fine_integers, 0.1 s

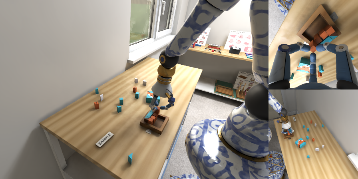R 390 -46 66, 3 -1 -100, 97 24 3, 19, tips 0 -18 132, 15 9 133, -15 8 133. Base. Camera 247 479 489, 40 -75 -52, -87 -50 5
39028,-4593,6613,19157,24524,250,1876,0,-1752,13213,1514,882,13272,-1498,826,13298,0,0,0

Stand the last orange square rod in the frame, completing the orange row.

38569,-4103,5492,19132,24527,262,365,0,-1641,13125,1227,780,13097,-1191,724,13120,-1,0,0
